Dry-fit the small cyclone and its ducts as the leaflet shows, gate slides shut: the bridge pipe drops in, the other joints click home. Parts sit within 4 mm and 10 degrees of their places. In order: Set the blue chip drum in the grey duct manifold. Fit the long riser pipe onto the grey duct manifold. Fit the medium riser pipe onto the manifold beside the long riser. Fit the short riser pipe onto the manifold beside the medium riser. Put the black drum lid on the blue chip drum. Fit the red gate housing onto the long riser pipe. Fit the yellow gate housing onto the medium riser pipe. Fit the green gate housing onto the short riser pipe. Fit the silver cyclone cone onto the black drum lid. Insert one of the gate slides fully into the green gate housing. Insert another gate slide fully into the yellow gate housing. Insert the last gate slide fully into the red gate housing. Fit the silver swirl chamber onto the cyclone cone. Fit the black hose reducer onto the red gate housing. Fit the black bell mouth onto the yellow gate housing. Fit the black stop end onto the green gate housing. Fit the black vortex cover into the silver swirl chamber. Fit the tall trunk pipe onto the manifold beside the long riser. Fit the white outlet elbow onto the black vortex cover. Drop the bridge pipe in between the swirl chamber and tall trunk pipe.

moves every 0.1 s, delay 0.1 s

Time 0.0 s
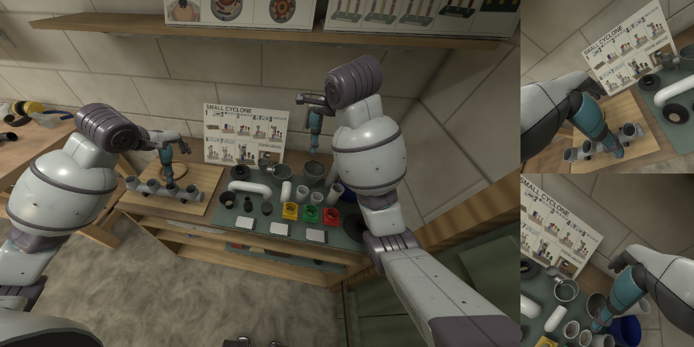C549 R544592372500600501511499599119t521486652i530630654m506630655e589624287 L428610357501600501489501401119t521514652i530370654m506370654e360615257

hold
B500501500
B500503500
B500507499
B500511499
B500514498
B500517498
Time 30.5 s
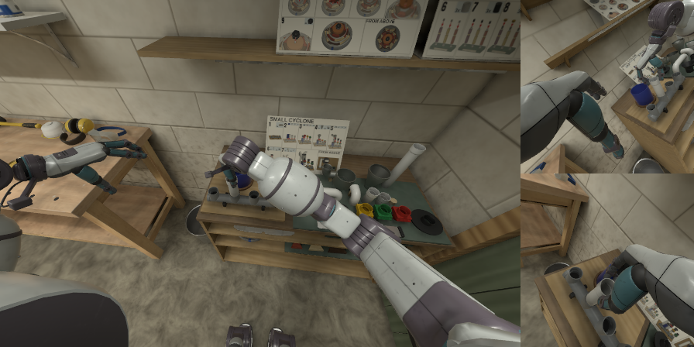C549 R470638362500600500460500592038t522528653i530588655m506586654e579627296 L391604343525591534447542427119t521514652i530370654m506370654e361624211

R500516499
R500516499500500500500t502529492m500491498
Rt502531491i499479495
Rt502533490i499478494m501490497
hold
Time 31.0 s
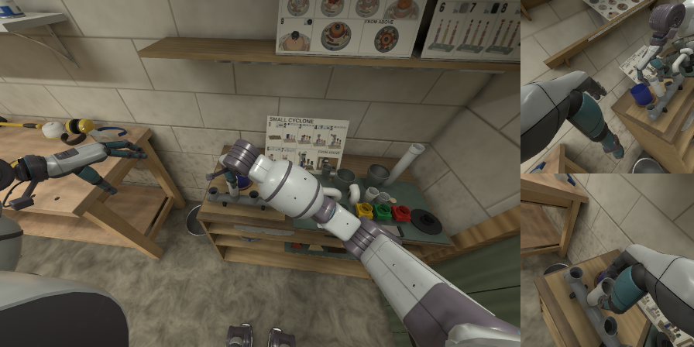C549 R469640362499600502460498592037t522529653i530587654m505586653e579629295 L391605343524591534447542427119t521514652i530370654m506370654e360624211

Ri500478494
R501508500t503534489
R500503500t503535489i500477494
R500500501m501489497
R500497500
R500496500t502533490i499479494m500490497
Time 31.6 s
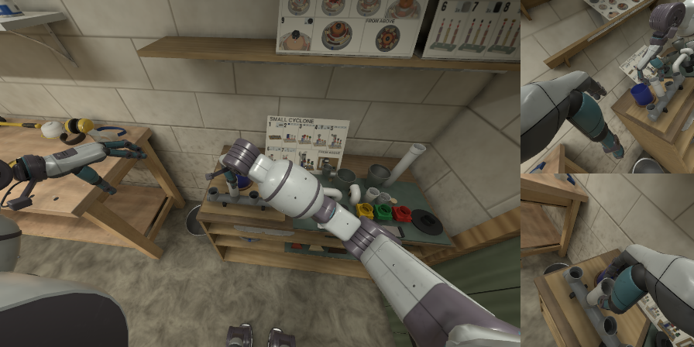C549 R470639361499600501460499592037t523529653i531587654m506586653e579628294 L391604343524591534447542427119t521514652i530370654m506370654e361623210

Rt502530491i499480495m500491498
Rt501528492i499482495m500492498
Rt501525493i499484496m501493498
Rt501518495i499488497m501495498
R500498500t500506499i500496499m500498499
R500500500t499500500i500501500m499500500
R500501499t499500500m500501500
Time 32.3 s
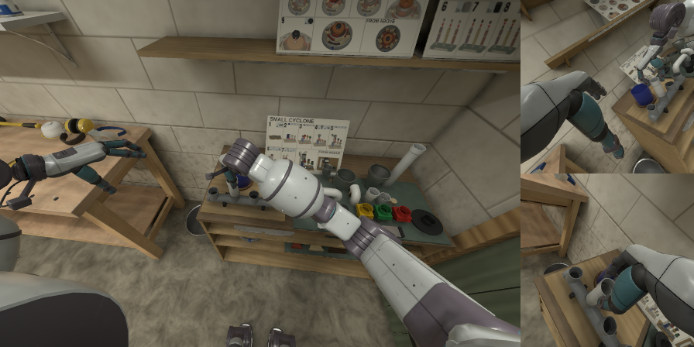C549 R470639361499600501460499592040t523527653i531588655m505586654e580628294 L391604343525591534447542427119t521514652i530370654m506370654e361623210

R500502499t500501500i500501500m500501500
Rt500500499i500501500m500501500
Rt500498500i500503500m500503500
Rt500493500i500507500m500508500
R500499500t499497500i500503500m501504500
R500490500t499497500i499504500m501504500e500495507
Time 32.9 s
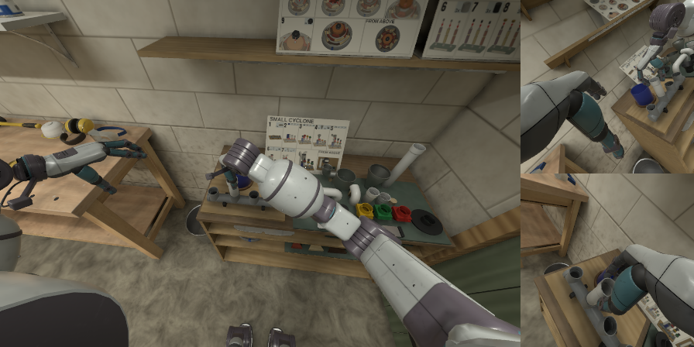C549 R470639362499600501460499592048t522523653i531593655m505591654e580628294 L391604343525591534447542427119t521514652i530370654m506370654e361624211

R502479500t499496500i499505500m500505500e501491510
R514472500t500495500m500506500e509489509
R528471501t500496500m500504500e520489504
R543484501e534493493
R553499501e543497483
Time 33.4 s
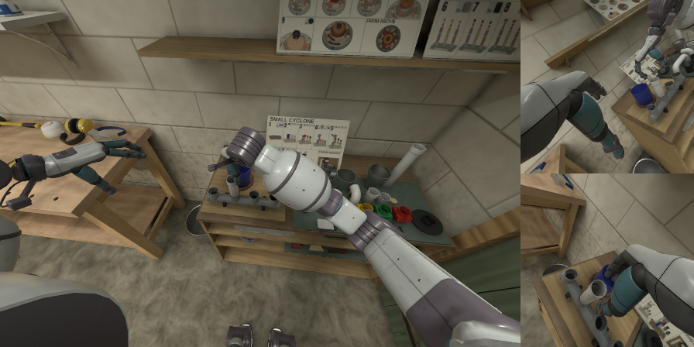C549 R475629361500600501460499591061t522517653i530599655m506599654e584624297 L391604343525591534447542427119t521514652i530370654m506370654e361623210

R558508501e548498476
R557509500e548497474
R556506501
R556508501
R556508501
